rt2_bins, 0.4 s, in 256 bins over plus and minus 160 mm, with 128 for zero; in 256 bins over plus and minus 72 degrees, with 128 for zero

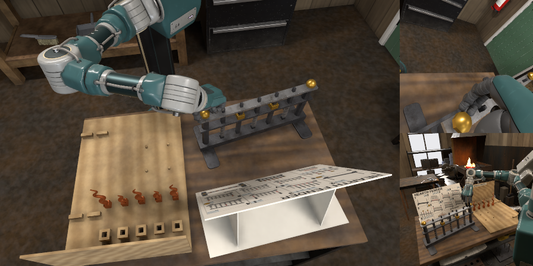R 475 -248 198, 0 0 -100, -14 99 0, 34, tips 14 22 124, 23 71 126, 7 71 125, -10 40 66, -21 39 60. Base. Camera 799 -569 823, -39 36 -85, 72 70 -4

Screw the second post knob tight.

0 128 128 128 128 128 210 164 128 128 128 128 128 128 128 128 128 128 128 128 128 128 128 128 128 128
